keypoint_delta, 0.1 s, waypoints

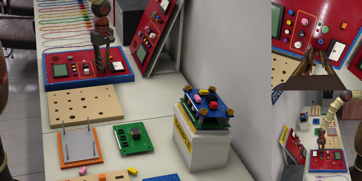R -138 857 1539, 0 100 0, 81 0 59, 22. Base. Camera 1744, 1 54 84, 100 -1 0

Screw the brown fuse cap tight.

R500500500506500504493500495 B501500500
